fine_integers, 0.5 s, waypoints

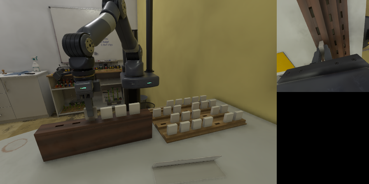R 595 -248 152, -1 0 -100, -100 -9 1, 12. Base. Camera 1018 -149 359, -93 17 -32, 19 98 -3
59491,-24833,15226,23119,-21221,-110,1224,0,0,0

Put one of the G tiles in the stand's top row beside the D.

59518,-24813,14262,23130,-21230,-98,24,2,5,0
